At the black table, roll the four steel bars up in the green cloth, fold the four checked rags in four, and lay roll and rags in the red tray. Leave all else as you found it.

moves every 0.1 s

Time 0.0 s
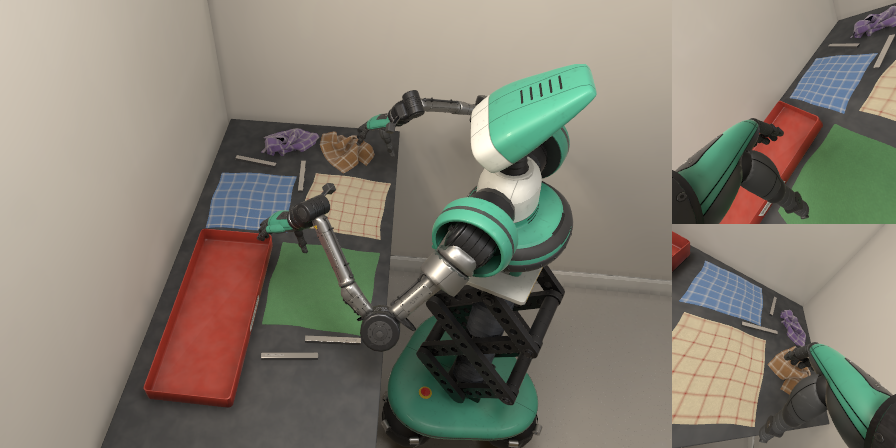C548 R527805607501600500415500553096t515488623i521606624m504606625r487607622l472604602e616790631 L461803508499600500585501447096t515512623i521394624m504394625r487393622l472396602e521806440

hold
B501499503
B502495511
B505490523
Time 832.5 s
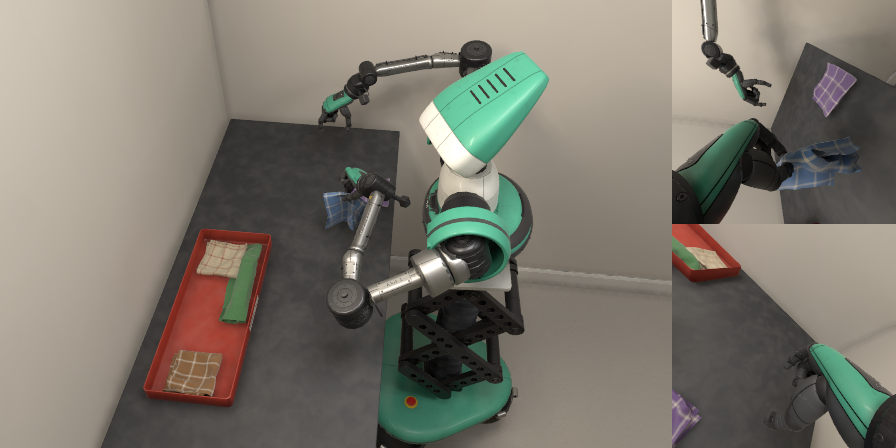C548 R494807635500600500400500495047t515504624i515589625m506543574r490540566l479539559e601750642 L502805552445583513491510401000t515461623i516445624m506455565r490457558l479459552e503784443

hold
hold
hold
hold
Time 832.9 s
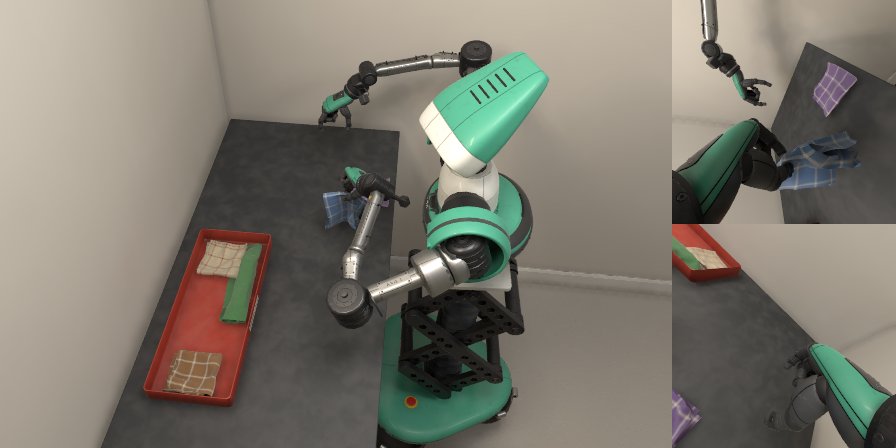C548 R494807635500600500400500495047t515504624i515589625m506543574r490540566l479539559e601750642 L502805552445583513491510401000t515461623i516445624m506455565r490457558l479459552e503784443

hold
hold
hold
hold
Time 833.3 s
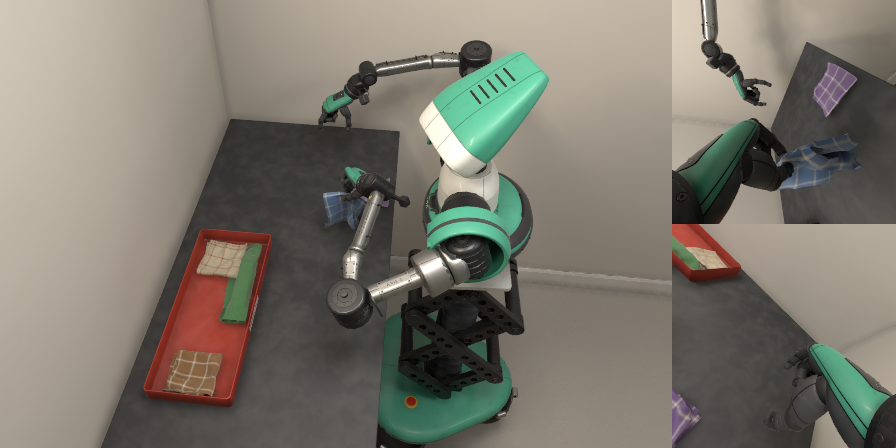C548 R494807635500600500400500495047t515504624i515589625m506543574r490540566l479539559e601750642 L502805552445583513491510401000t515461623i516445624m506455565r490457558l479459552e503784443

hold
hold
hold
hold
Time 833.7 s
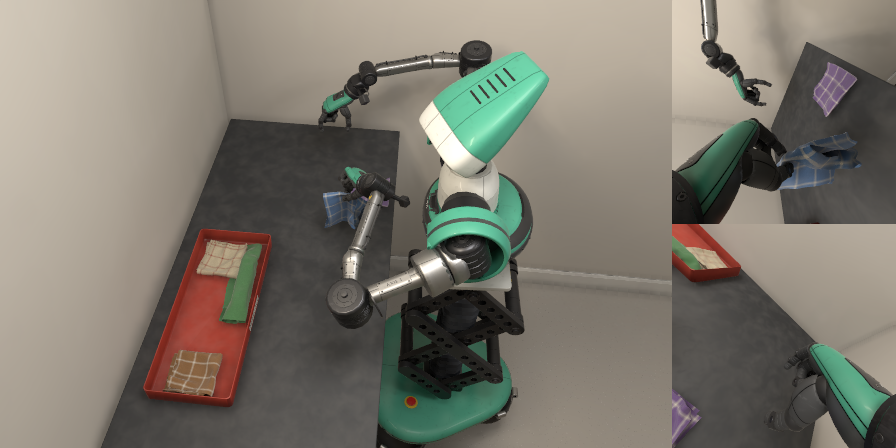C548 R494807635500600500400500495047t515504624i515589625m506543574r490540566l479539559e601750642 L502805552445583513491510401000t515461623i516445624m506455565r490457558l479459552e503784443

hold
hold
hold
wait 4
L496499499
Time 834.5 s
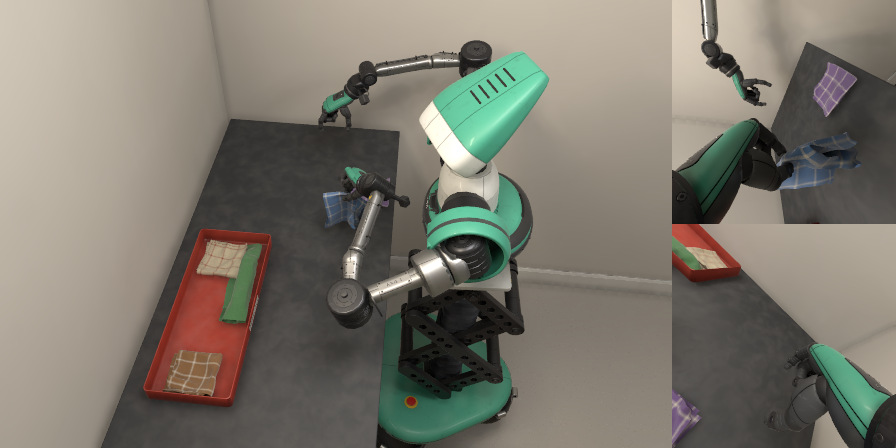C548 R494807635500600500400500495047t515504624i515589625m506543574r490540566l479539559e601750642 L502805552445583513491510401000t515461623i516445624m506455565r490457558l479459552e503784443

L491498498501500500500
L482497495502501500500
L474496493503501500500e504493482
L465494491503501500500
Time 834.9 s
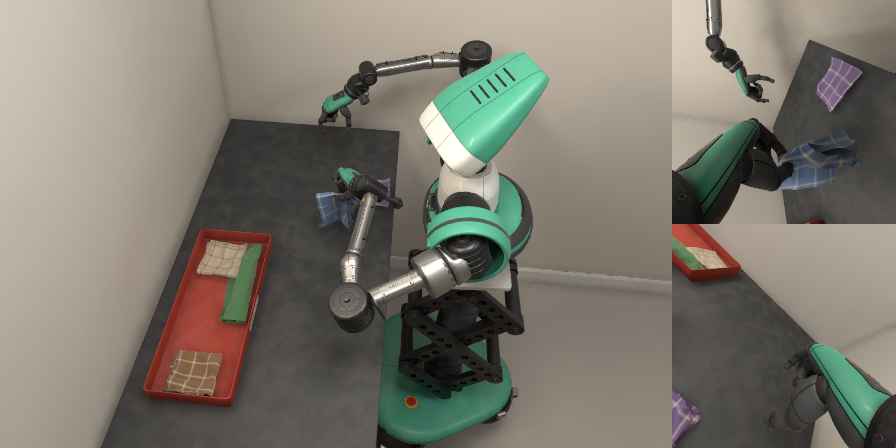C548 R494807635500600500400500495047t515504624i515589625m506543574r490540566l479539559e601750642 L495804551445582515491512401000t515461623i516445624m506455565r490457558l479459552e504783438

L460494490503501499500
L457493489503501499500
L456493489504501500500t501496499i501505499
L456493489504501500500t501494498i501506498m500500499r500500499l500500499
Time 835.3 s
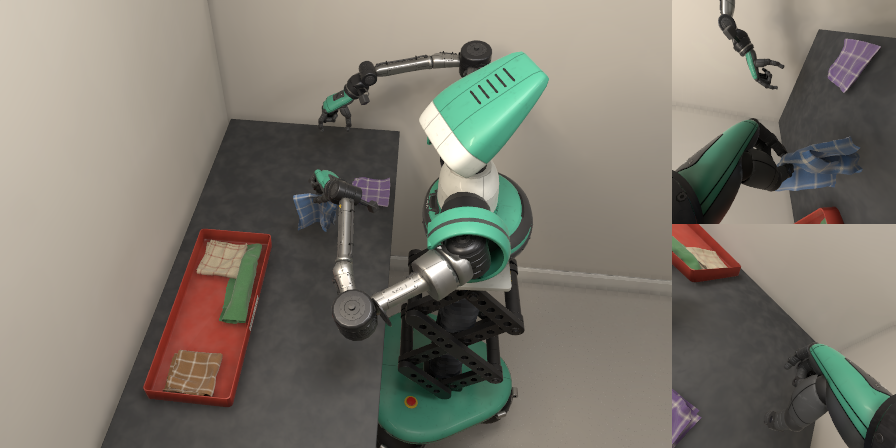C548 R494807635500600500400500495047t515504624i515589625m506543574r490540566l479539559e601750642 L481801547446582519490516402000t515461623i516445624m506455565r490457558l479459552e506780432

L456494489504501500500t501493498i501508498m500500498
L456494489503501500500t501491497i501509497r500500498
L456496489503501500500t502489496i502510496
L456497489503500500500t502488496i502511496
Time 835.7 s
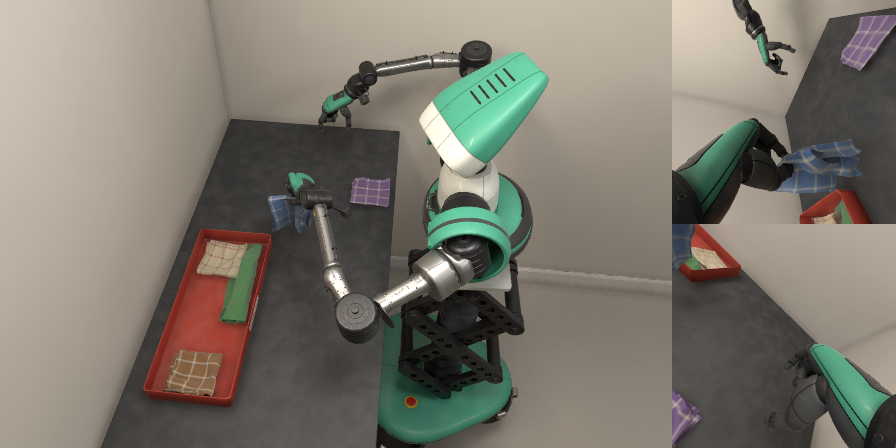C548 R494807635500600500400500495047t515504624i515589625m506543574r490540566l479539559e601750642 L461799543447581524488521403000t515461623i516446625m506455563r490457556l478459551e506779429

L456499489503500500500
L456499489503500500500l500499500
L456500489503500500500
L457500489503500500500
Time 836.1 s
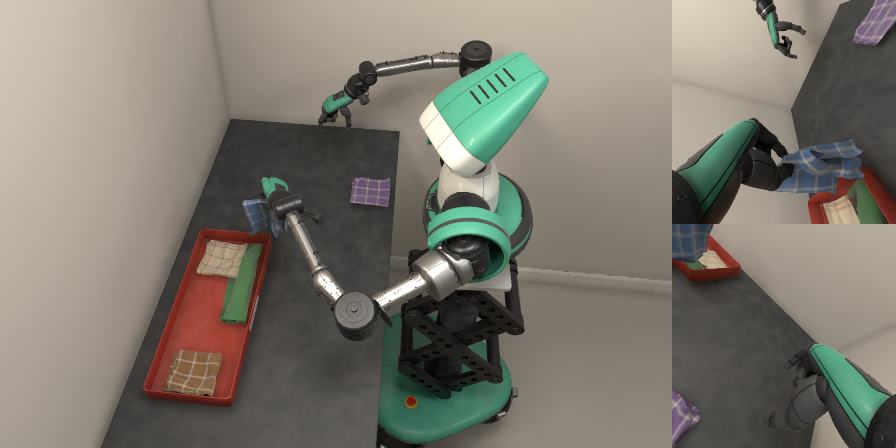C548 R494807635500600500400500495047t515504624i515589625m506543574r490540566l479539559e601750642 L446798539447580527488524404000t515461624i517446625m506455563r490457556l478458551e505779431

L457500489503500500500
L457501489503499500500t502487496e494501515
L458501489503499500500e493500517
L461503488503500500500i502512495
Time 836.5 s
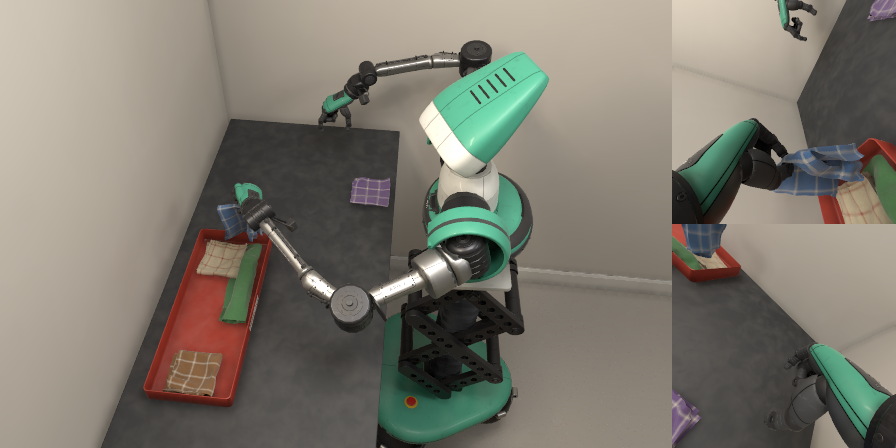C548 R494807635500600500400500495047t515504624i515589625m506543574r490540566l479539559e601750642 L426799534448580531489529405000t515461624i517445625m506455563r490457556l478458551e503780437

L465505486503500500500
L470509485
L475512483502500500500t501489496i501510496
L480514482t501494498i501506498
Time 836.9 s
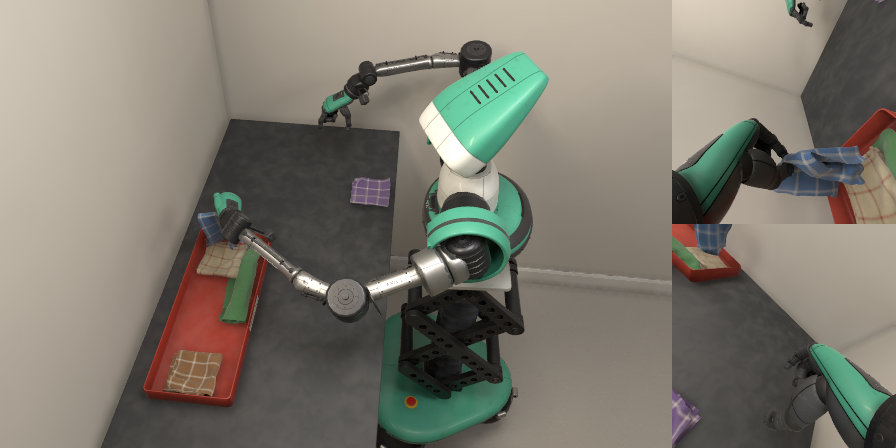C548 R494807635500600500400500495047t515504624i515589625m506543574r490540566l479539559e601750642 L414802529448579534488532406000t515461624i516445625m506455563r490457556l478458551e501782444

L483515481502500500500t501495499i501505499
L487514481501499501500m500500501r500500501l501501501
L490514481
L493512480t501494498i501506498m500500502r500500501
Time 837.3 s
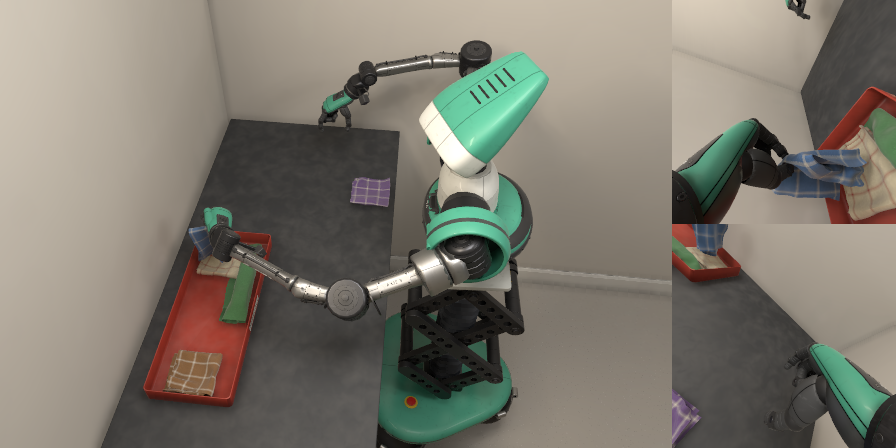C548 R494807635500600500400500495047t515504624i515589625m506543574r490540566l479539559e601750642 L408808521448578535489534407000t515461624i517445625m507455564r490457557l479459552e502784445

L496512479500500500500l500500501
L498512479
L498512479
L497511479
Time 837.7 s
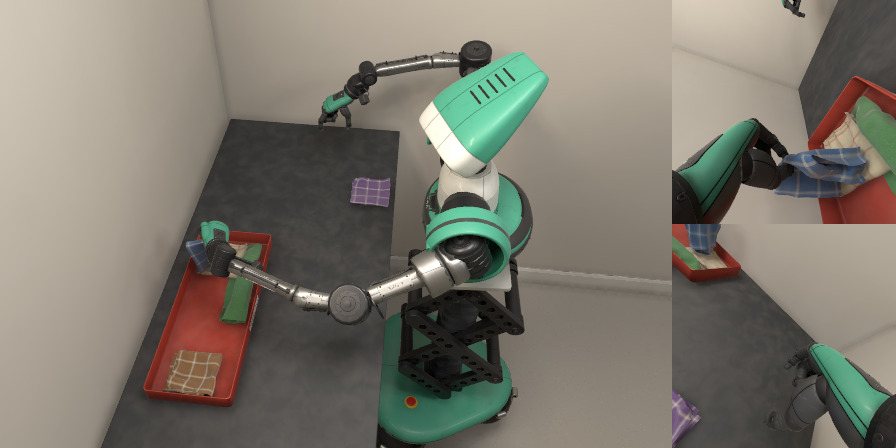C548 R494807635500600500400500495047t515504624i515589625m506543574r490540566l479539559e601750642 L407812513448578535488534407000t515461624i517445625m506455565r490457557l478459553e503786443

L497511479
L498511479
L498512479e502500494
L498513480
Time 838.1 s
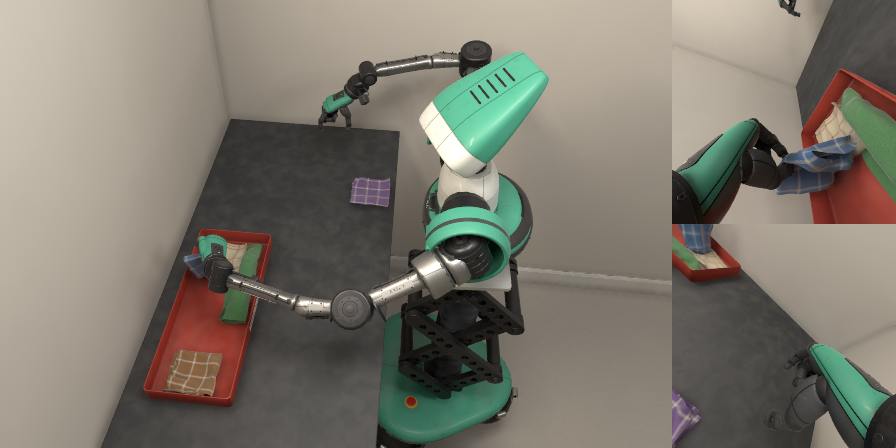C548 R494807635500600500400500495047t515504624i515589625m506543574r490540566l479539559e601750642 L406817505448578535488534407000t515461624i517445625m506455565r490457557l478459553e504788441

L498513482499500500500
L499515484
L498517485498500500500
L498518485498500500500
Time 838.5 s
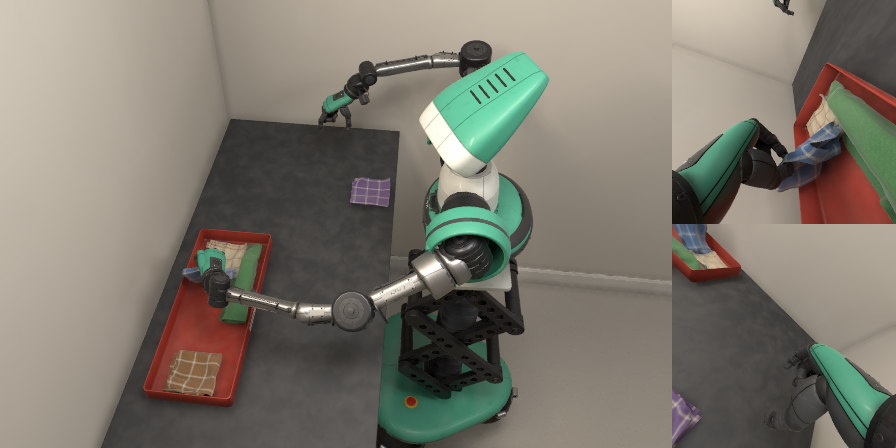C548 R494807635500600500400500495047t515504624i515589625m506543574r490540566l479539559e601750642 L405823498448578534488533406000t515461624i517445625m506455565r490457557l478459553e505789440

L498517486498500500500
L499517486498500500500
L499517486497500500500
L499517487497500500500
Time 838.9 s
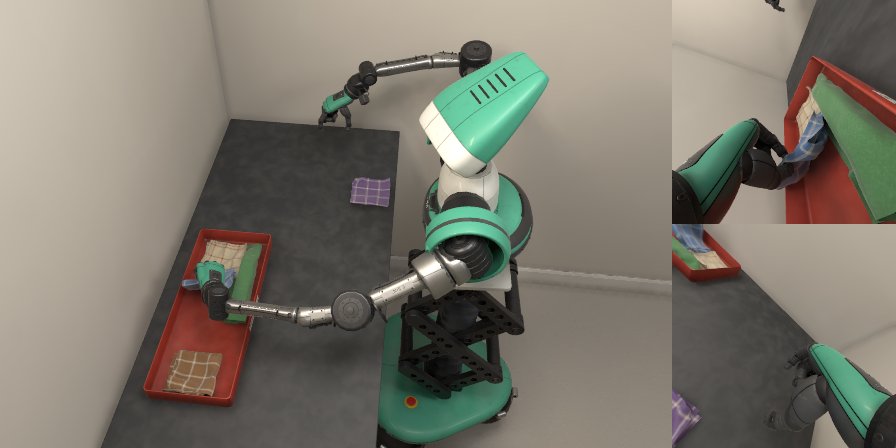C548 R494807635500600500400500495047t515504624i515589625m506543574r490540566l479539559e601750642 L404830492448579532488530405000t515461624i517445625m507455565r490457557l478459553e505789442

L499516488497500500500
L499516489497500500500
L498514488497500501500
L498512488497500501500
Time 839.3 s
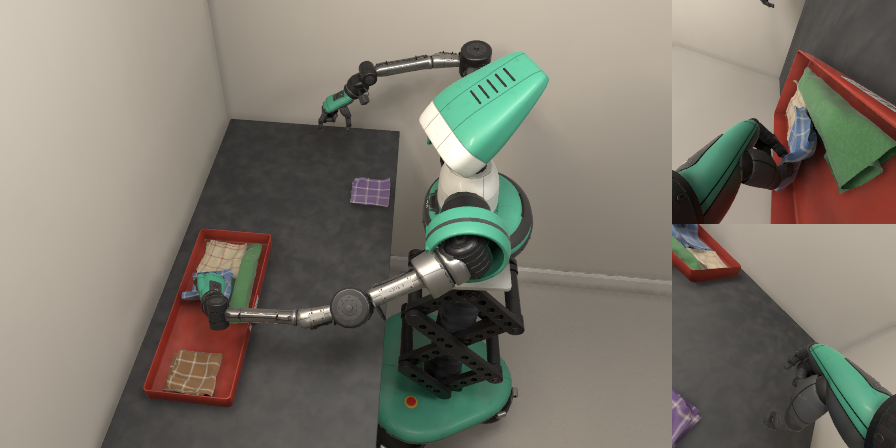C548 R494807635500600500400500495047t515504624i515589625m506543574r490540566l479539559e601750642 L404836488448580529488527404000t515461624i517445625m506455565r490457557l478459553e504790444

L499510489497500500500
L500508491497500500500
L499507492
L499505494
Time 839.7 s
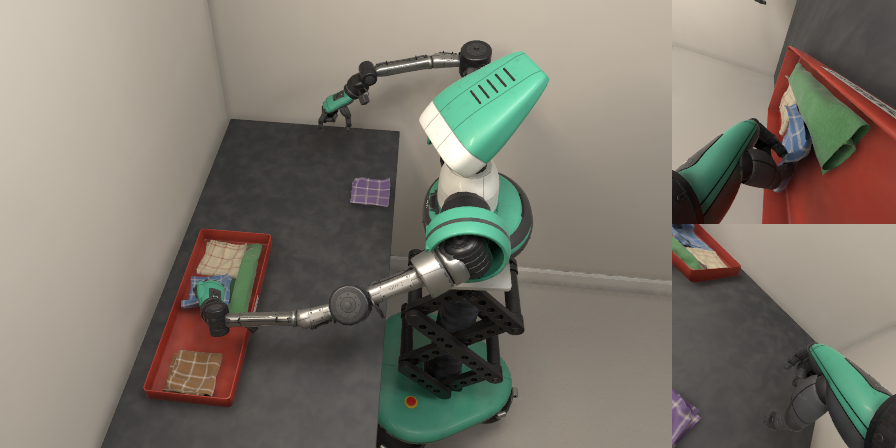C548 R494807635500600500400500495047t515504624i515589625m506543574r490540566l479539559e601750642 L403840484447581526488523403000t515461624i517445625m506455565r490457557l478459553e503789446

L499502497499500500500
L500501499
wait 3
Lr500500501
L500500499t500496499i500504499m500500502r500501502l501500501
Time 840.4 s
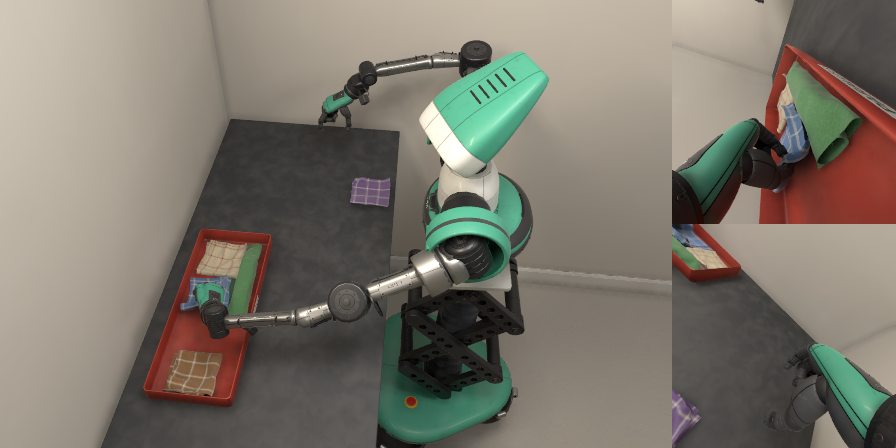C548 R494807635500600500400500495047t515504624i515589625m506543574r490540566l479539559e601750642 L403842482447581525488522403000t515461624i517445625m506455565r490457558l478459553e503788447

L500500498498500500500t500500499i499500500r500502504l501502503
L500500498497500501500t500503500i499497500m500501504r500502506l501502506
L500501498496500501500t500506500i499494500m500500503r500501505
L500501497497500501500t500504500i499496500r500500504l500500504
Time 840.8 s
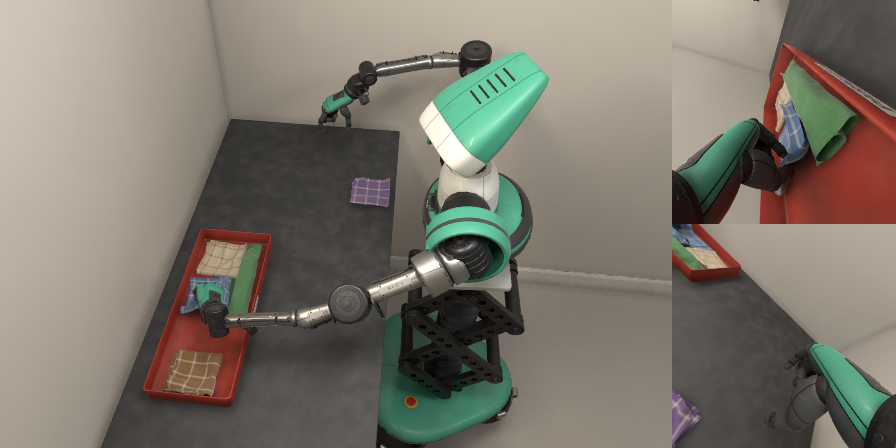C548 R494807635500600500400500495047t515504624i515589625m506543574r490540566l479539559e601750642 L403842482446581523488519403000t515463624i516444625m507456569r490460563l479461557e503789446

L500501497497500500500t500506500i499494500m500500502
L500501497496500500500t500502500i500497500m500500502
L500501498496500500500t500505500i499494500m500500502
L500500497496500501500t500502500i500497500m500500502
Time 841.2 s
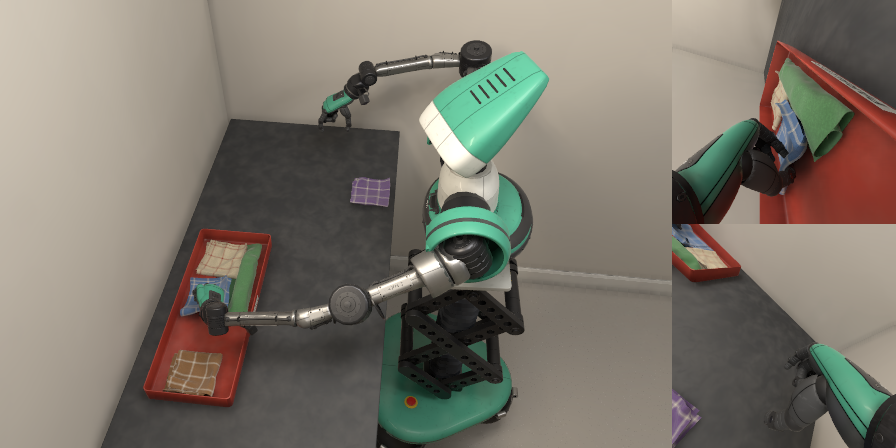C548 R494807635500600500400500495047t515504624i515589625m506543574r490540566l479539559e601750642 L403842481446582519488514402007t515469624i515438625m507456571r490459566l479461560e503788445

L500500497496500501500t500505500i499495500
L500500496495500501500t500503500i500497500m500500501
L499499496495500500500t500504500i500496500m500501501
L499499495495500500500
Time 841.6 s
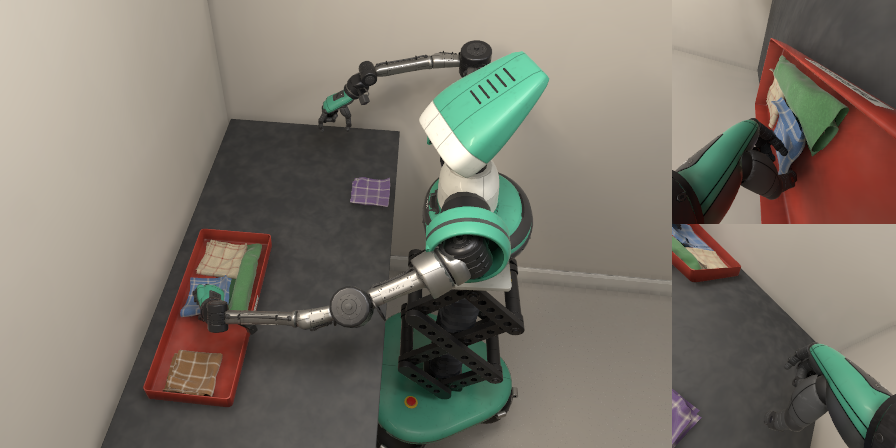C548 R494807635500600500400500495047t515504624i515589625m506543574r490540566l479539559e601750642 L402843479445583513488507401015t515474624i515432625m507456574r490459566l479461560e504788443

L499498494496500501500t500503500i500497500
L499497491496500501500
L500493490496500500500i500498500
L502489491497500500500i500499500
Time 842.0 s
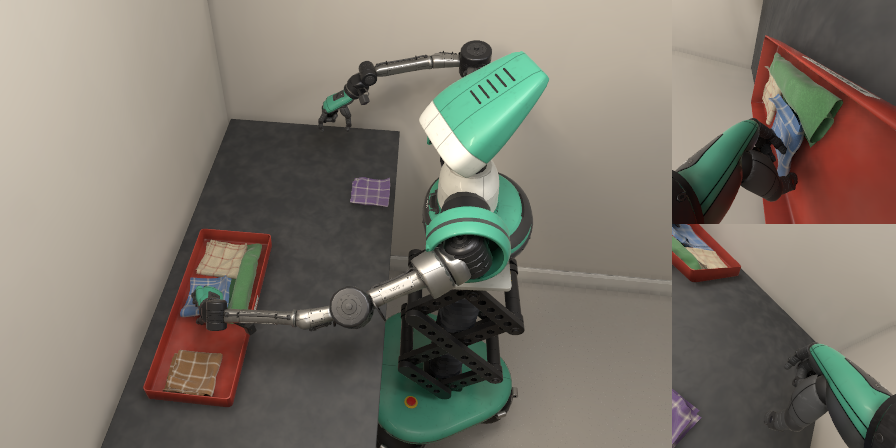C548 R494807635500600500400500495047t515504624i515589625m506543574r490540566l479539559e601750642 L402841476445583508488502401018t515476624i515429625m507457574r490459566l479461560e504787441

L505483494e506495478
L509478498e508495474
L512472501500500500500t501496499i500504499r500500499l500500499
L513471503t501499500i500501500r500501500
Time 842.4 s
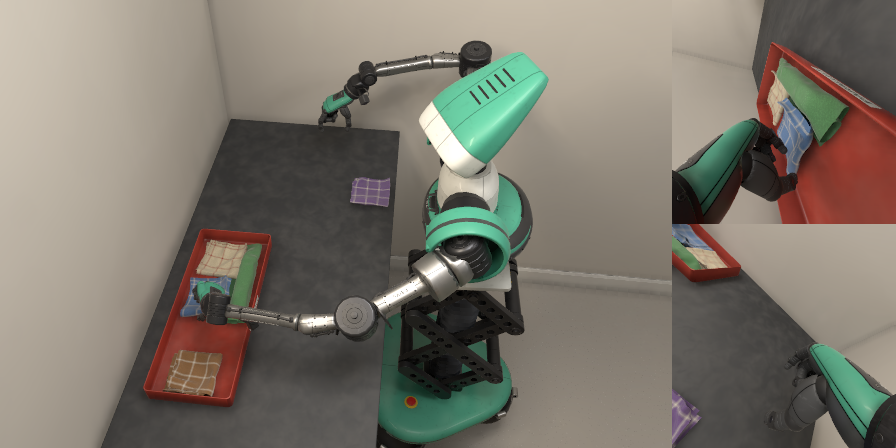C548 R494807635500600500400500495047t515504624i515589625m506543574r490540566l479539559e601750642 L404835474445583507488500401019t515477624i515429625m507457574r490459566l479461560e507785432

L513471503t500497500i500503500
L512473503t500501501i500500501r500500501
L509479502t500498500i500503500r500499500
L506486501t500501500i500499500l500500501
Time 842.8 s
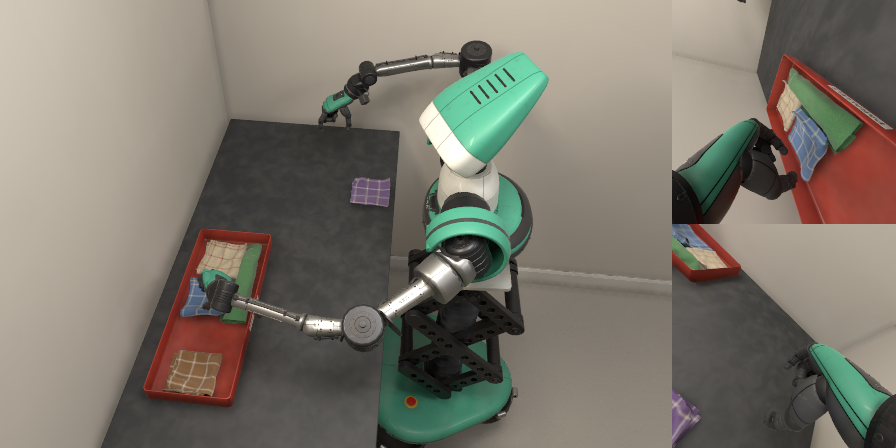C548 R494807635500600500400500495047t515504624i515589625m506543574r490540566l479539559e601750642 L410823475444583507488500401015t515474624i515432626m507457574r490460566l479461559e510783425

L503493500t500501500
hold
L500499500
hold
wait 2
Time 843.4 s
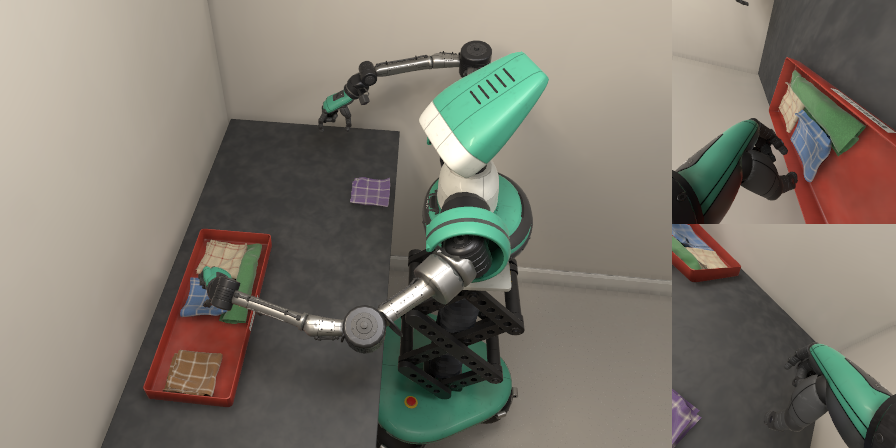C548 R494807635500600500400500495047t515504624i515589625m506543574r490540566l479539559e601750642 L411821475445583507488500401016t515475624i515431625m507457574r490459566l478461560e510782424

L500502505
L500504511500500499500
L499508521500500497500t500496499i500504499l500500499
L499511528499500496500t500499500i499502500
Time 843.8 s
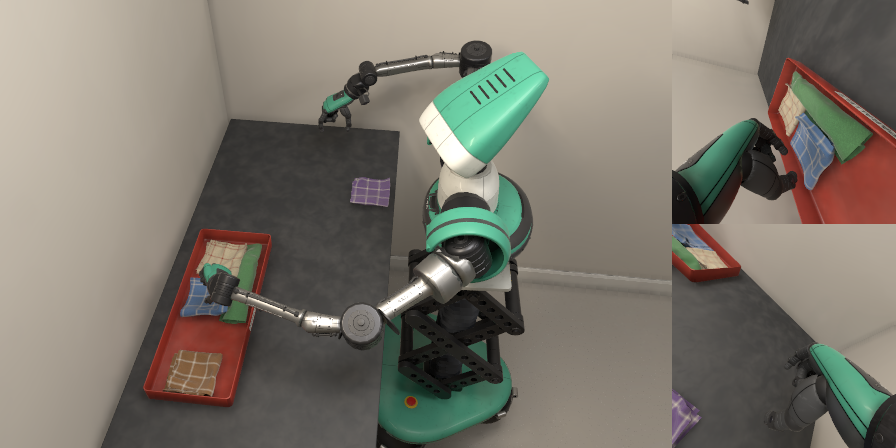C548 R494807635500600500400500495047t515504624i515589625m506543574r490540566l479539559e601750642 L410823481447584507488500401014t515473624i515433625m507457574r490459566l478461560e509783426

L499513534499500496500t500497500i500503500e489500521
L499513534499500496500t501493499i501507499m500500498r500500498l501500498e490500522
L499513532500500496500t500500501i500501500m499500500r500501500l501500500e490500523
L500515530500500497500t500502501
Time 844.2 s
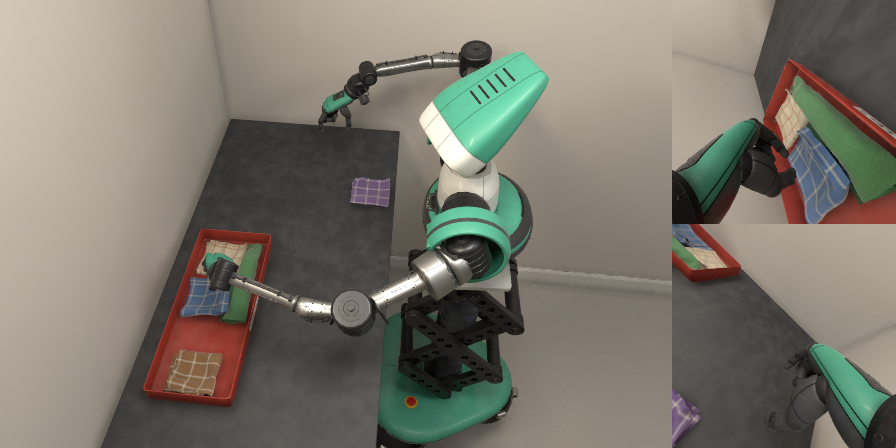C548 R494807635500600500400500495047t515504624i515589625m506543574r490540566l479539559e601750642 L410829494452587506488500401010t515471624i516436625m506457573r490460565l479461559e505783436

L501515523500500498500r500500501
L502517515m500500501l500500501
L502518506500500499500
L503517501
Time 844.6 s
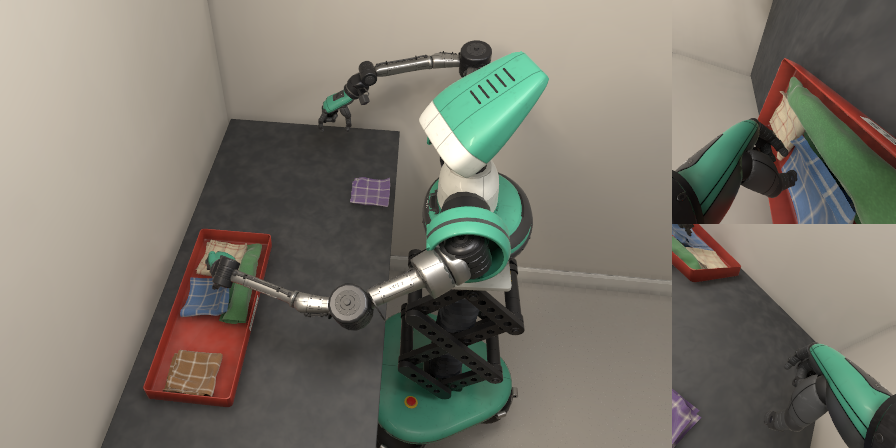C548 R494807635500600500400500495047t515504624i515589625m506543574r490540566l479539559e601750642 L411836499453588506488500401012t515473625i515434625m506457574r490460566l479461560e503786441

L505515500
L507512499
L508509499
L509508498
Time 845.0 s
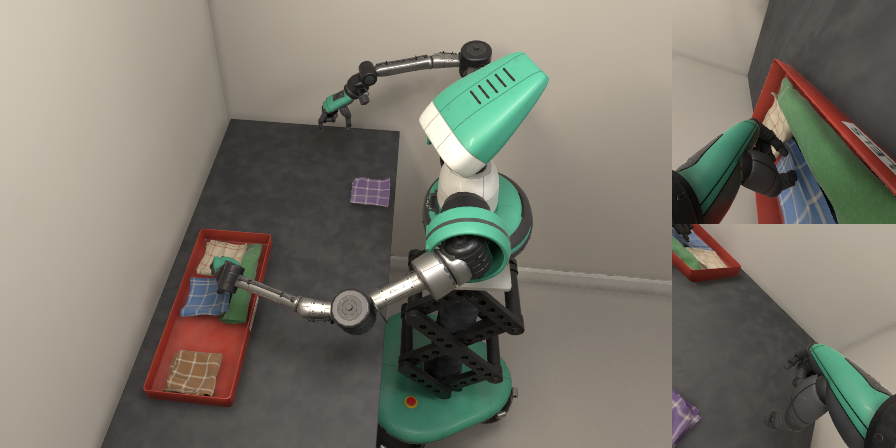C548 R494807635500600500400500495047t515504624i515589625m506543574r490540566l479539559e601750642 L413841499454588506488500401012t515473625i515434625m506457574r490460566l479461560e505788440

L509507498
L510506499
L509505499
L508505499i500499500
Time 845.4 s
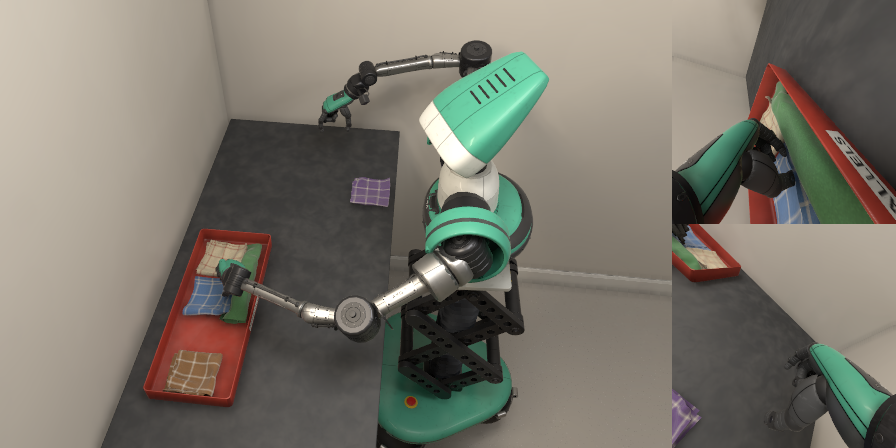C548 R494807635500600500400500495047t515504624i515589625m506543574r490540566l479539559e601750642 L417843499453588506488500401012t515473625i515434625m506457574r490460566l479461560e507790436

L506504499
L504503499
hold
L501502500i499499501
hold
Lt500501499
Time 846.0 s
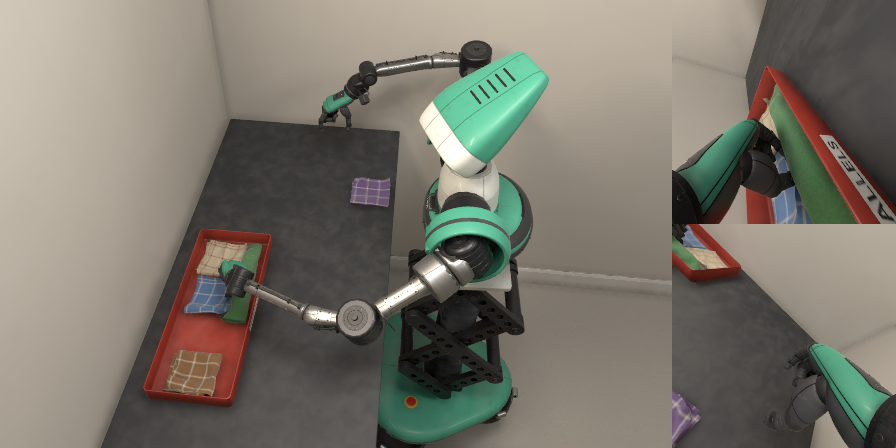C548 R494807635500600500400500495047t515504624i515589625m506543574r490540566l479539559e601750642 L418843498453588506488500401012t515473625i515434626m506457574r490460566l479461560e508791434

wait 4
Lt501500501i500498500
hold
hold
hold
L500500500t501500500
L499497500i501499499
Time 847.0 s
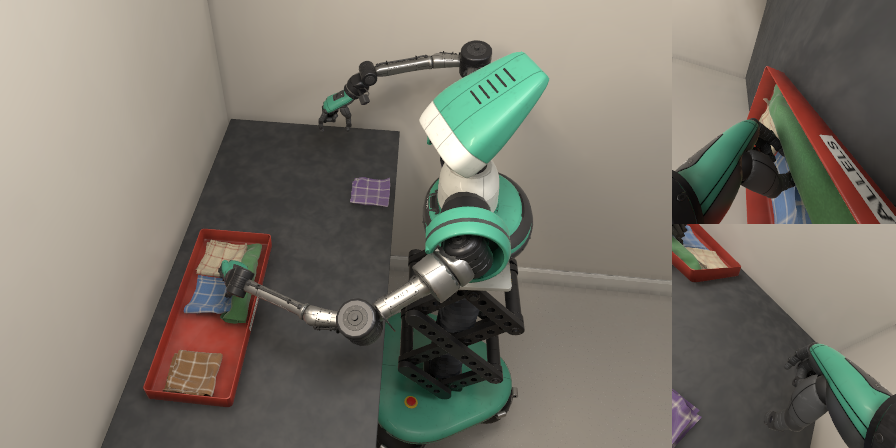C548 R494807635500600500400500495047t515504624i515589625m506543574r490540566l479539559e601750642 L418843498453588506488501401013t515473624i515433625m506457574r490460566l479461560e508791434

L498492500
L497486501i500499500
L497482502t500499500i500498501
L498480503t500494499i500504500m500500499r500500499l500500499
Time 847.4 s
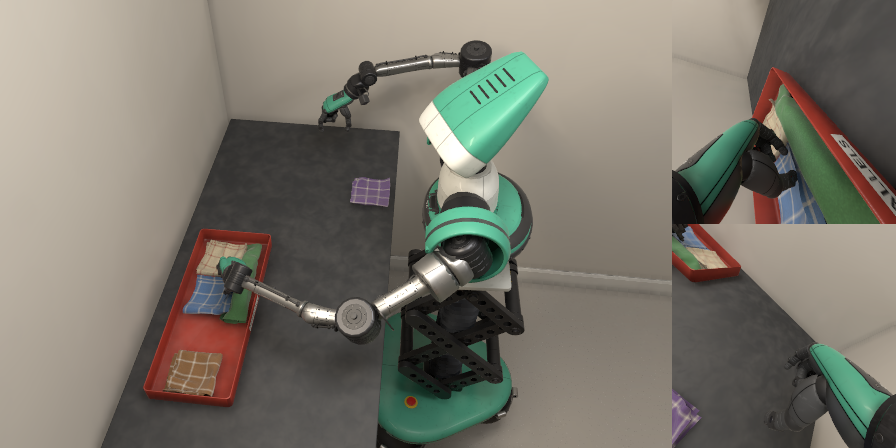C548 R494807635500600500400500495047t515504624i515589625m506543574r490540566l479539559e601750642 L417839499454588506487500401014t516473624i516432625m506457574r490460566l479461560e507789434

L500477505500500499500t499501500i499501500m500499500r499500500l500501500
L503475508499500498500t499503500i499499500m500499500l500501500e495486499
L506473511499500497500r500500501l500500501
L507473512500500497500t500503500i500498500
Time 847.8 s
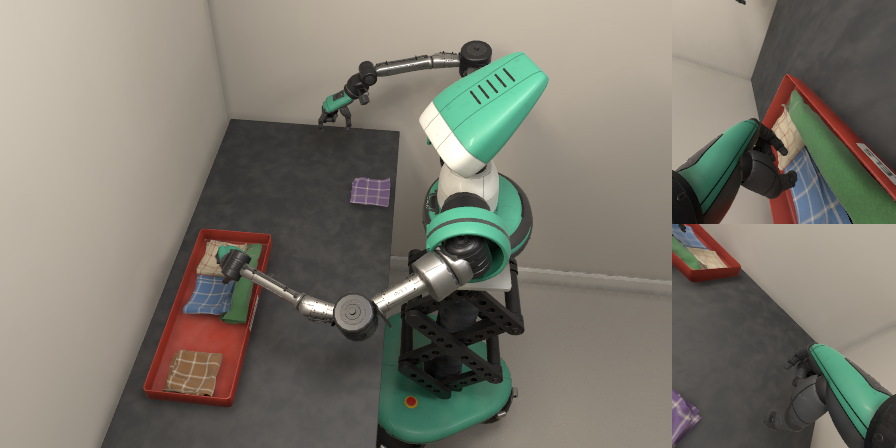C548 R494807635500600500400500495047t515504624i515589625m506543574r490540566l479539559e601750642 L418829502455589505488500401015t515474624i515432625m506456574r490460566l479461560e506784434

L508473512500500497500m500501500
L507475511500500497500
L506481509
L503487506500500498500l500500499
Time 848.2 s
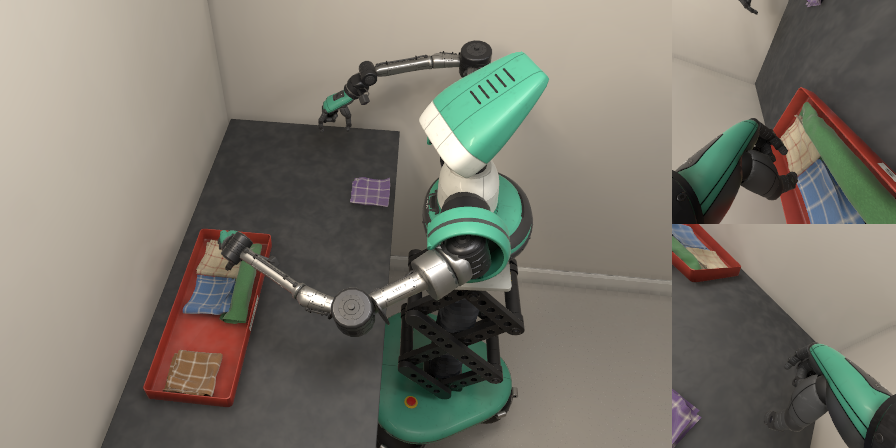C548 R494807635500600500400500495047t515504624i515589625m506543574r490540566l479539559e601750642 L421820506459591505487500401016t515475624i515431625m506457574r490460566l479461560e504781434

L502493503
hold
hold
L500500500
hold
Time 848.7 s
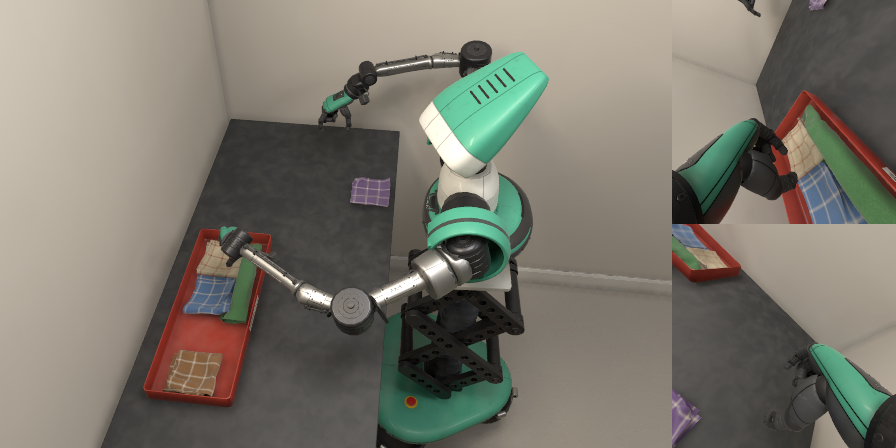C548 R494807635500600500400500495047t515504624i515589625m506543574r490540566l479539559e601750642 L422818507460591505488500401016t515475624i515431625m506457574r490460566l478461559e504780435

L502500502
L505500505
L511499509500500499500
L518499514500500498500
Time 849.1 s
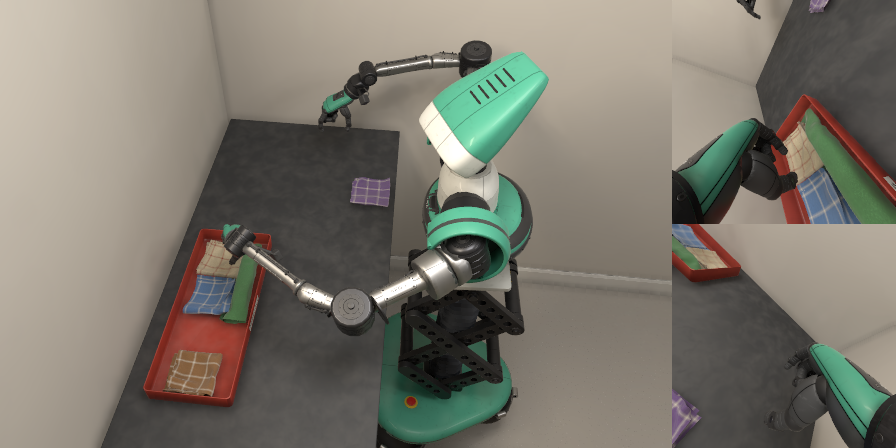C548 R494807635500600500400500495047t515504624i515589625m506543574r490540566l479539559e601750642 L425818509460592505487500401016t515475624i515431625m506457574r490460566l478461559e504780434

L527499521500500497500t500501500i500499500
L534499528500500496500e502498496
L539498532500500495500
L542497535501500495500
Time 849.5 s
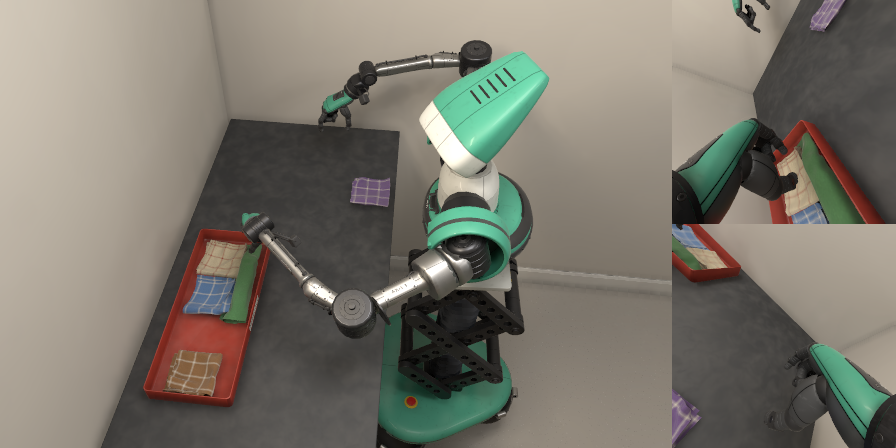C548 R494807635500600500400500495047t515504624i515589625m506543574r490540566l479539559e601750642 L439818520465594505488501401018t515476624i515430625m506457574r490460566l478461559e505780433

L543498535501500495500
L543498535501500495500
L543498535500500495500
L543499535500500495500
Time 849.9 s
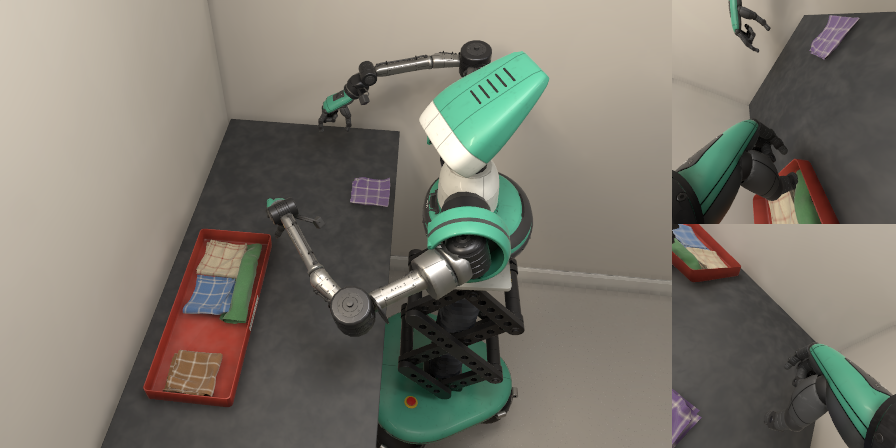C548 R494807635500600500400500495047t515504624i515589625m506543574r490540566l479539559e601750642 L456817534471596505488502401018t515476624i515430625m506457574r490460566l478461559e504781435

L543500536501500495500e494500513
L543502535501501494500e494500515
L542503535501501494500
L542504535500500494500
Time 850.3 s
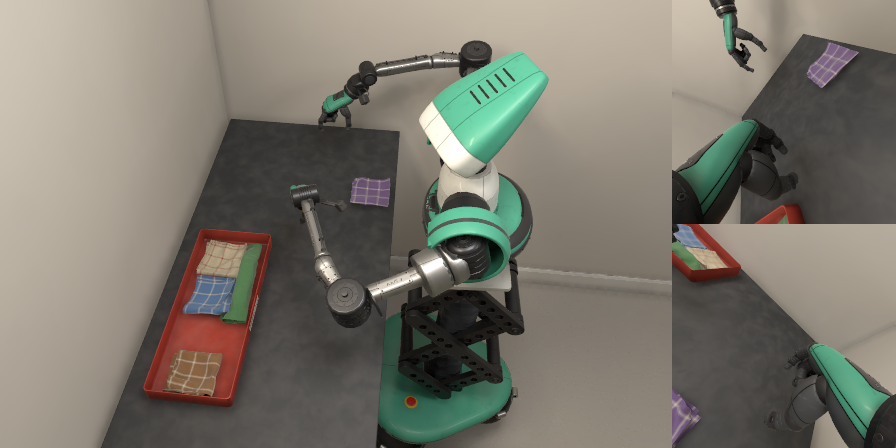C548 R494807635500600500400500495047t515504624i515589625m506543574r490540566l479539559e601750642 L473818548479598506488504401018t515476624i515430625m506457574r490460566l478461559e502781441

L542507535500500495500
L542508535501500495500
L542508535501501495500
L542508535501501494500
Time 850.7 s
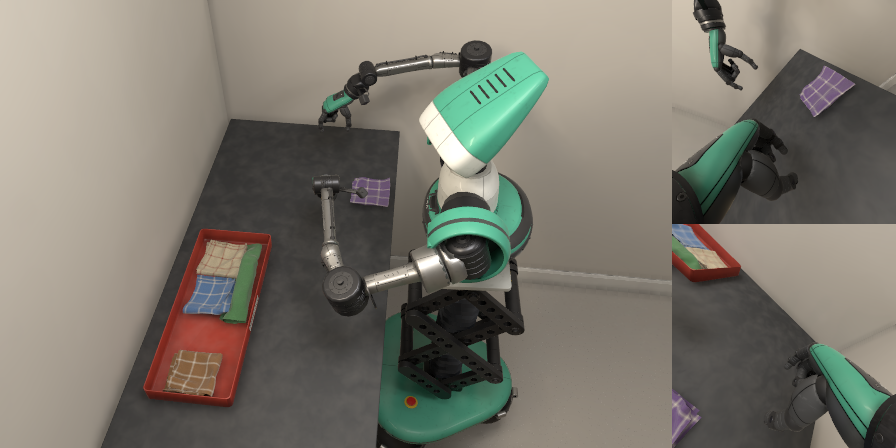C548 R494807635500600500400500495047t515504624i515589625m506543574r490540566l479539559e601750642 L490822563486599507487505401018t515476624i515430625m506457574r490460566l478461559e500784451

L542508535500500494500
L542509535500500495500
L541509534501500495500e502506532
L538510531501500495500
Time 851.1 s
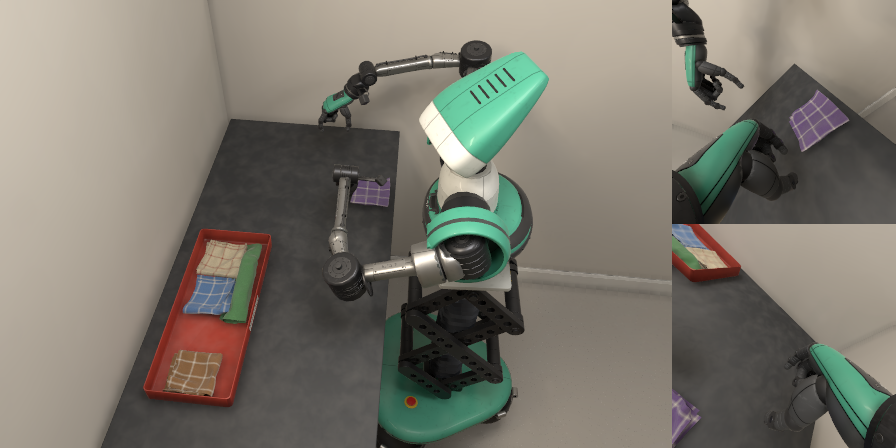C548 R494807635500600500400500495047t515504624i515589625m506543574r490540566l479539559e601750642 L507826576494600507488506401018t515476624i515430625m506457574r490460566l478461559e501787464

L533512527501500496500
L529515522500501497500
L523517517500501497500
L518519512500500497500
